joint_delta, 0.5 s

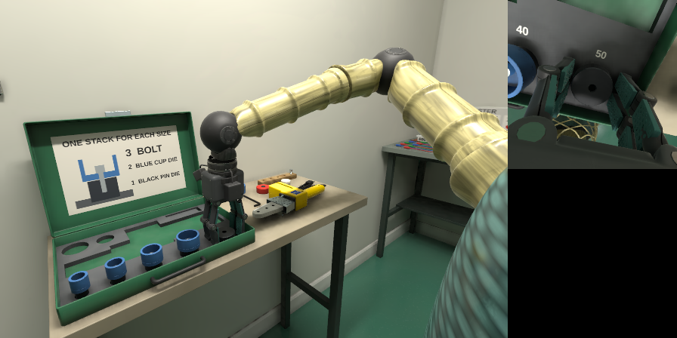R joints 131 47 55 124 -70 -73 81, 598 -175 833, 3 0 -100, -26 -97 -1, 55. Torso joints 406. Base. Camera 202 214 1142, 59 -76 -28, -79 -61 -2

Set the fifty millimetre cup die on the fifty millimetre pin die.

R520536497435523447406503 B500500500
